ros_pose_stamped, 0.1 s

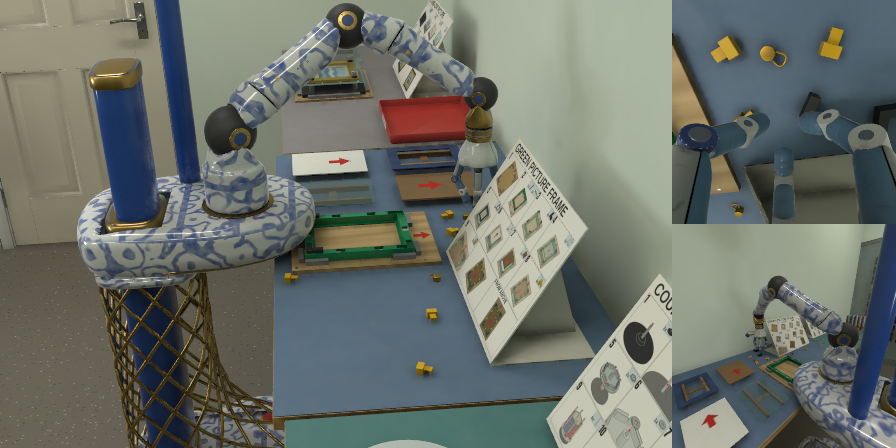R 602 22 80, -1 0 -100, 77 -64 0, 30, tips 0 -23 147, 21 12 147, -20 11 146. Base. Camera 202 -1684 901, 4 89 -45, 100 -6 -4
pose: {position: {x: 0.6021, y: 0.0224, z: 0.0799}, orientation: {x: -0.905, y: -0.425, z: 0.003, w: 0.000}}
gripper: {position: 0.0301}
thumb: {thumb_x: 0.0000, thumb_y: -0.0227, thumb_z: 0.1470}
index: {index_x: 0.0205, index_y: 0.0118, index_z: 0.1468}
middle: {middle_x: -0.0197, middle_y: 0.0114, middle_z: 0.1464}
base: {forward: 0.0000, left: 0.0000, turn_left: 0.000}

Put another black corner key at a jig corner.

pose: {position: {x: 0.6272, y: 0.0071, z: 0.0566}, orientation: {x: -0.914, y: -0.405, z: -0.003, w: 0.000}}
gripper: {position: 0.0307}
thumb: {thumb_x: 0.0000, thumb_y: -0.0224, thumb_z: 0.1461}
index: {index_x: 0.0209, index_y: 0.0116, index_z: 0.1472}
middle: {middle_x: -0.0196, middle_y: 0.0117, middle_z: 0.1460}
base: {forward: 0.0001, left: 0.0002, turn_left: 0.000}
